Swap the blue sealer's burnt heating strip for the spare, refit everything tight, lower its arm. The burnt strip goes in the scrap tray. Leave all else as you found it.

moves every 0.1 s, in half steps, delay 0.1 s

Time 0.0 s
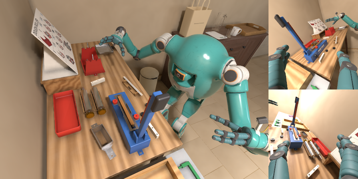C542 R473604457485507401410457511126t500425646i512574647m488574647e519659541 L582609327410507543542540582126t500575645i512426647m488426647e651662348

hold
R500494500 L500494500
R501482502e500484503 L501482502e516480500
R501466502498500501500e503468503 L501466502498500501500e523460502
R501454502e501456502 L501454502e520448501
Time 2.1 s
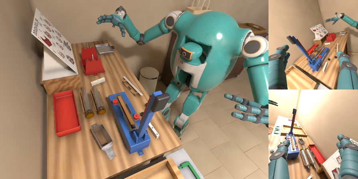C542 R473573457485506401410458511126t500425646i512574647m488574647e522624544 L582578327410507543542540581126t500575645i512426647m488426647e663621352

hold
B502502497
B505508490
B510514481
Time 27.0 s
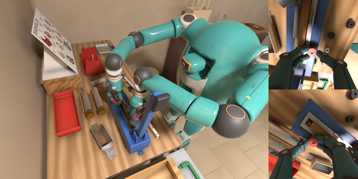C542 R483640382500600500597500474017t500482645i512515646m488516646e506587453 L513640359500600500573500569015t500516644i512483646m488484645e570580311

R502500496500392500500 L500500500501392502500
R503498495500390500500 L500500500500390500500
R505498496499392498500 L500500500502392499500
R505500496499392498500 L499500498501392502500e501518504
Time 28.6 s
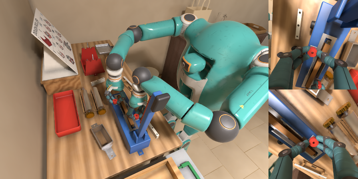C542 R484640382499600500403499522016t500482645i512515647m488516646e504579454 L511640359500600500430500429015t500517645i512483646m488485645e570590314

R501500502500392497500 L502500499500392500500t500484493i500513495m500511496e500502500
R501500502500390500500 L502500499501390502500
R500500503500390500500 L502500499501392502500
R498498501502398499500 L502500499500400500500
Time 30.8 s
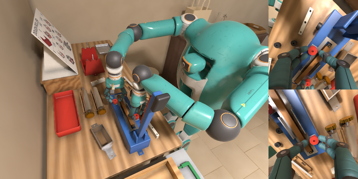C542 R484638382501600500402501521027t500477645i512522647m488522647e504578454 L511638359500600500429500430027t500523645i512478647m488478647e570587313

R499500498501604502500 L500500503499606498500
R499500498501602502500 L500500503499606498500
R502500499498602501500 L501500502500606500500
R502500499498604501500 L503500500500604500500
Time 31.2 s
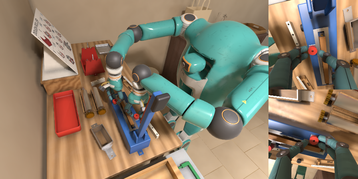C542 R484638382500600500445500583028t500477645i512522647m488522647e504579454 L511638360500600500400500502027t500523645i512478647m488478647e569584312

R499500498500604500500 L501500502500604500500
R499500498500604500500 L501500502500606500500
R499500498500604500500 L503500500500606500500
R499500498500604500500e503514497 L503500500499606498500
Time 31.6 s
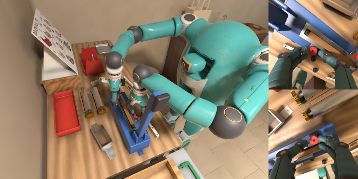C542 R484638381500600500521500598028t500477645i512522647m488522647e504581454 L512638360500600500432500573027t500523645i512478647m488478647e570581312

R500500500500602500500 L503500500499604498500
R498500501500602500500 L503500500500606500500
R497498500500604500500 L502500499500606500500
R497500500500604500500 L502500499500604500500
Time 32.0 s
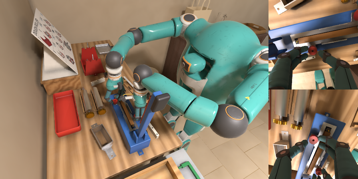C542 R484638381500600500578500563028t500477645i512522647m488522647e505583453 L512638360500600500495500600027t500523645i512478647m488478647e569580311

R498500501500604500500 L500500497500606500500
R498500501500602500500 L502500496500606500500
R500500500501602502500 L502500499499604498500
R500500500501596502500 L502500499499598498500
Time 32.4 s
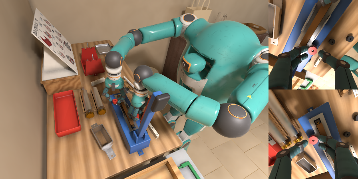C542 R483638382500600500598500480028t500477645i512522647m488522647e505585453 L513638359500600500575500566027t500523645i512478647m488478647e570577311

R500500503500560500500 L500500500500562500500
hold
R500500500500504500500
L499500498500500500500
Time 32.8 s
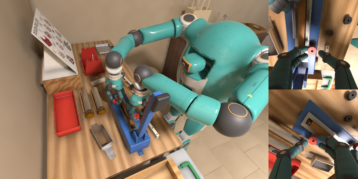C542 R483638382500600500589500455028t500477645i512522647m488522647e505585453 L513638359500600500590500544027t500523645i512478647m488478647e570577311

hold
hold
R498508501t500504500i500495500m500496500 L501508502t500496500i500504500m500505500
R498516501m500495500 L501516502t500495500i500505500m500506500
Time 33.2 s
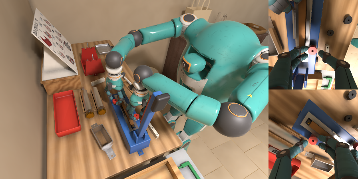C542 R483638382500600500589500455028t500477645i512522647m488522647e505585453 L513638359500600500590500543027t500523645i512478647m488478647e570577311

R500514500t500504500i500495500m500495500 Li500505500m500506500
Rt500499500i500495500m500495500 Lt500495500i500499500m500501500
Ri500499500m500495500 Lt500497499i500503499m500504499
Rt500501500m500499500 Lt500488495i500510496m500510496
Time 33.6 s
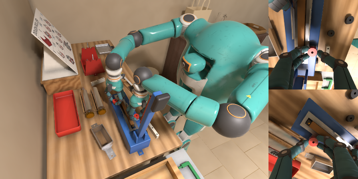C542 R483640382500600500589500455021t500479646i512517647m488517647e506586453 L513640359500600500590500544019t500518646i512480647m488482647e570578311

Rt500510497i500494498m500495498 L500502500t500482491i500518493m500517493
R498500501500492500500t500518493i500488495m500490495 L500502500500492500500t500480490i500519492m500518492
R500500500500456500500m500489495 L500500500500456500500i500518493m500517493
R502500499500420500500t500516494i500488496 L501500502500418500500
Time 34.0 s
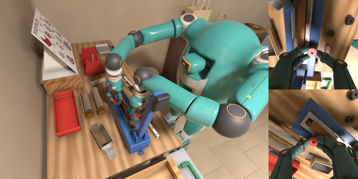C542 R483640382500600500595500468017t500481645i512516646m488515646e506586453 L513640359500600500583500556015t500516644i512482646m488485646e570578311

R502500499502404499500e499496498 L501500502500402500500m500516494
R502500499502400499500i500488496 L498500501500398500500
R502500499500398500500 L498500501501396502500
R502500499499398498500 L500500500501396502500
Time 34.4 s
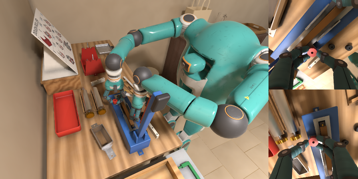C542 R483640382500600500592500540017t500481645i512516646m488515646e505584453 L512640360500600500522500598015t500516644i512482646m488485646e569580311

R502500499499398498500 L500500500500396500500
R503500500500400500500 L500500500500398500500
R503500500500400500500 L500500500500396500500
R503500500500398500500 L499500498501396502500
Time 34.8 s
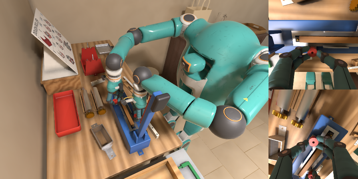C542 R484640382500600500547500588017t500481645i512516647m488515646e505583453 L512640360500600500455500589015t500516644i512483646m488486646e569581312

R503500500500398500500 L499500498501396502500
R503500500500400500500 L499500498500396500500e502518506
R503500500500400500500 L499500498500398500500
R503500500499400498500t500517493i500485494m500488496 L500500497501398502500
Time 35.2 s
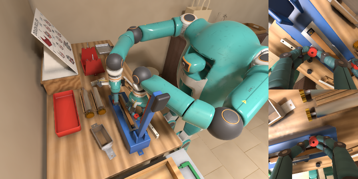C542 R484640382499600500464500593017t500481645i512516647m488515646e504580454 L511640360500600500403500522015t500517644i512483646m488486646e570585313

R503500500500400497500t500514495i500486495m500489497 L500500497501396502500
R503500500500398500500t500516493i500485494m500488495 L500500497500396500500
R503500500500398500500t500519492i500483493m500486494 L500500497500396500500
R501500502500398500500t500520491i500481492m500484493 L500500497500396500500
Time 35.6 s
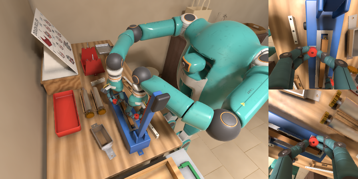C542 R484640382499600500414500551017t500482645i512516647m488515646e504579454 L511640359500600500410500456015t500517645i512483646m488486646e570587313

R500500500500398500500t500520491 L503500497501396502500
R500500500500400500500 L503500497501398502500
R500500500502400499500 L502500499501398502500
R500500500502398499500e500504500 L502500499500396500500
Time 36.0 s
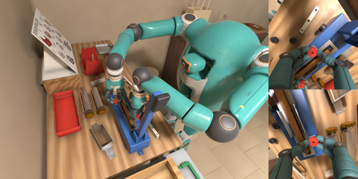C542 R484640382499600500403499477016t500482645i512516647m488515646e504578455 L511640359500600500468500405015t500517644i512483646m488486646e571590313

R500500500500400500500 L503500497500398500500
R500502500499406498500 L502500499501404502500
R500500500502442499500 L503500500500440500500
R503500500502480499500 L503500500500478500500
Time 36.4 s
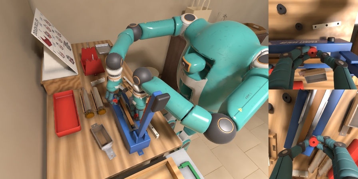C542 R483640382500600499440499420016t500482645i512516646m488515646e504578455 L512640358500600500538500407015t500517644i512483646m488486646e571594314

R503502500500496500500 L500500500
hold
R503500500 L500498500
R503494500 L500492500
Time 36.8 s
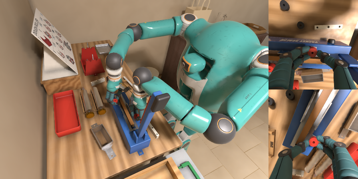C542 R484640382500600500444500417016t500482645i512516646m488515646e504577455 L512640359500600500542500409015t500517644i512483646m488486646e571594315

R503486500 L500484500
R503480500 L502480499
R500478503500504500500 L506480500500502500500
R495476515497514505500 L522476507500514500500e504478486
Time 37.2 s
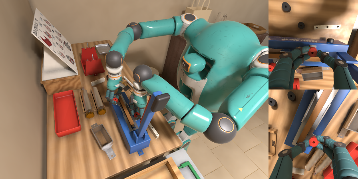C542 R484637382500600500444500417016t500482645i512516646m488515646e503576455 L512637358500600500541500409015t500517644i512483646m488486646e571593314

R488474532492526509500t500518492i500483493m500487495 L542474514500524500500e512468477
R483478547491532511500t500514495i500486495m500490497 L561482521500532500500e518466469
R479488552491534511500 L573492526500536497500e520476472
R479498555489534509500 L578506525500536497500e521496476
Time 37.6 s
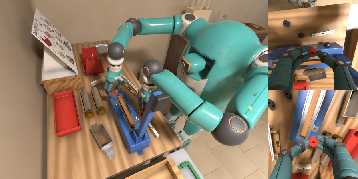C542 R481632390492600495429491430017t500482645i512516647m488515646e502573464 L522633362499600500523500403015t500517644i512483646m488486646e573587310

R478496554488534508500m500489496 L574514523500536500500
R479502558491536505500 L567536522502538499500
R478498557490536504500 L554552519502538499500
R476500558491536502500 L535568512499538498500
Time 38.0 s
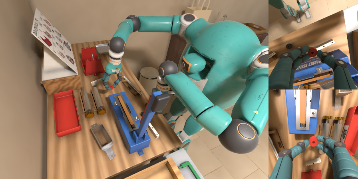C542 R476632402485598490414482452017t500481645i512516647m488515646e502574479 L538638367499600500495500400015t500517644i512483646m488486646e578588305

R476502558492536499500 L518576508499538498500
R478508557495536497500 L505574503502534499500
R478516557496536493500 L500568500500528500500
R480526550498536491500 L500548500500518500500
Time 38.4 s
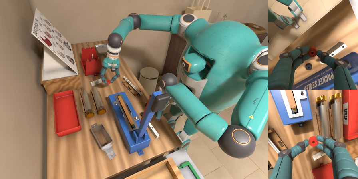C542 R470633416484598490403482482017t500481645i512516647m488515646e504574493 L541656368500600500466500406015t500517644i512483646m488486646e582597306

R480536544499536490500 L500526500
R484544533501534489500 L500514500
R490552522502534487500 L500510500
R495556510505534488500
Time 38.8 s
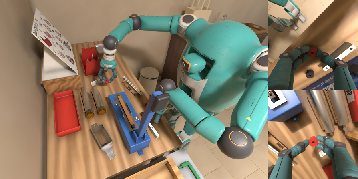C542 R467643424490599493401491508017t500481645i512516647m488515646e505578495 L541660368500600500463500407015t500517644i512483646m488486646e583599306

R495556504505534488500
R498556501508532488500
R498552501506528489500
R499538498503518495500
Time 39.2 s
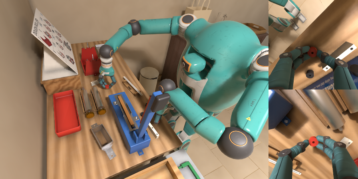C542 R467655425499600499405499532017t500481645i512516647m488515646e505584489 L541660368500600500463500407015t500517644i512483646m488486646e583599306

R499524498
R500514500
R500510500
R500504500
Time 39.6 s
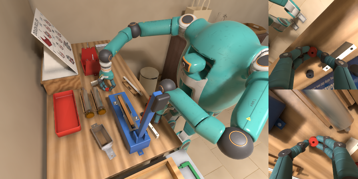C542 R467659425499600500406499535017t500481645i512516647m488515646e505586488 L541660368500600500463500407015t500517644i512483646m488486646e583599306

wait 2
Rt500511496i500490496m500492497 Lt500484493i500512496m500511496
Rt500504499i500496499m500497499 L500502500t500495498i500504499m500504499
R500498500t500499500i500501500m500501500 Lt500501500i500499500m500499500
Rt500498500i500502500m500502500 Lt500502500i500498500m500498500
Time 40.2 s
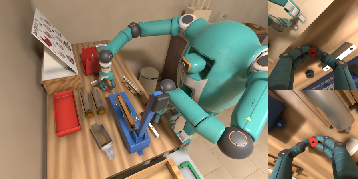C542 R467659425499600500406499534018t500480645i512516647m488515647e505586488 L541660368500600500463500407016t500518645i512482646m488485646e583599306

Rt500497500i500503500m500503500 Lt500503500i500497500m500497500
Rt500496500i500504500m500504500 L500500500t500504500i500496500m500496500
R500492500t500495500i500506500m500507500 L500492500t500513500i500487500m500484500
R500484500t500498500 L500484500t500519500i500481500m500479500
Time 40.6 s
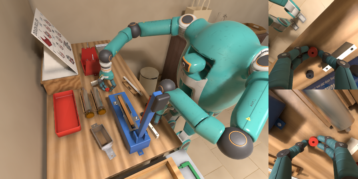C542 R467659425499600500406499534026t500476646i512520647m488519647e505586488 L541660368500600500463500407025t500522645i512478646m488481646e583599306

R500480500i500503500 L500480500i500485500
R500478500500502500500 L500476500498502501500t500509500m500490500
R500464500497512505500 L500458500499510508500
R500448500494524511500 L500440500501520513500
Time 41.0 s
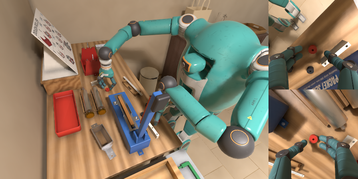C542 R467652425498600499408498538032t500475646i512524647m488524647e504583490 L541653369497600500460499408060t500539645i512462646m488462646e582596305

R501438502491528514500 L494428500499526514500
R504438502489530512500 L483424502498530515500
R506438500489530512500 L460432503496532514500
R508440501488530513500 L437446504495532510500
